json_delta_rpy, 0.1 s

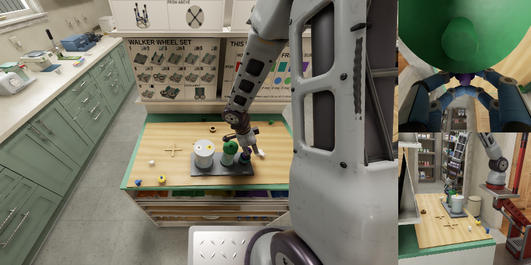R 597 -43 121, 0 -44 -90, 100 2 -1, 27, tips 18 -21 146, 18 22 146, -18 6 141, -18 -4 141. Base. Head 0 47. Camera 206 190 657, 68 0 -73, 0 -100 0

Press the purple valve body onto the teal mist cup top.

{"arm": {"position": {"x": 0.0, "y": 0.0, "z": -2.3}, "grip": 0.10}}
